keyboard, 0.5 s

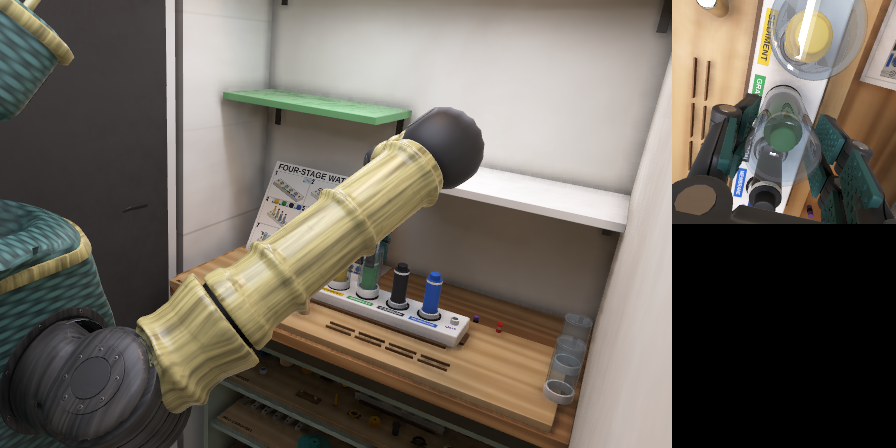R 133 498 1225, 0 100 0, 53 -1 85, 54. Base. Camera 1479, 3 33 94, 100 -9 0

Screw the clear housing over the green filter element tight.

> d2 s1 e59 x8
